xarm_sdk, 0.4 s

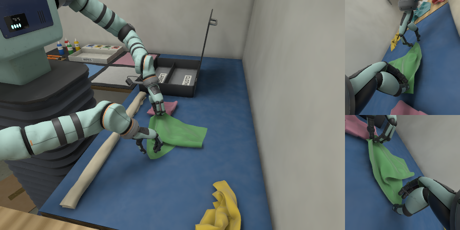R 460 -68 28, 3 1 -100, 85 53 3, 24, tips 13 22 104, 18 58 105, 4 58 105. L 428 116 50, 2 -2 -100, -76 64 -3, 0, tips 13 -35 103, 17 -46 104, 3 -48 104. Base. Camera 662 -528 527, -21 79 -58, 97 25 0
right.set_servo_cartesian([460.0, -68.5, 28.1, 178.2, 0.2, 121.9])
right.set_gripper_position(252)
right.move_thumb(12.7, 21.6, 104.2)
right.move_index(17.7, 58.0, 105.1)
right.move_middle(3.7, 58.3, 105.2)
left.set_servo_cartesian([428.0, 116.0, 49.9, -178.1, -0.2, -130.1])
left.set_gripper_position(0)
left.move_thumb(13.5, -35.5, 102.8)
left.move_index(17.4, -46.4, 104.2)
left.move_middle(3.1, -47.6, 104.2)
base.move(0.0, 0.0, 0.0)

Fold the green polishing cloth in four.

right.set_servo_cartesian([459.3, -67.2, 18.3, 178.3, 0.3, 124.7])
right.set_gripper_position(269)
right.move_thumb(12.7, 20.3, 104.2)
right.move_index(17.8, 58.3, 105.6)
right.move_middle(2.7, 58.4, 105.1)
left.set_servo_cartesian([427.9, 116.0, 49.9, -178.1, -0.2, -130.1])
left.move_thumb(13.6, -43.4, 99.8)
left.move_index(17.1, -40.6, 102.0)
left.move_middle(3.3, -45.4, 103.3)
base.move(-0.1, 0.0, 0.0)
